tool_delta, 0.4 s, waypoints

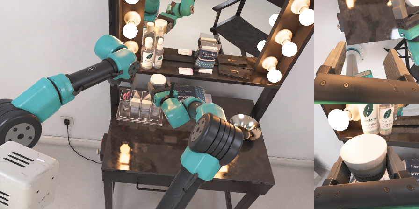R 96 834 869, -37 7 93, 93 -1 37, 65. L -47 739 771, 22 95 23, 95 -15 -29, 74. Camera 1173, 8 74 67, 99 -11 0

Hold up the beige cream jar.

R496427448534499497485 L513545536509475521500
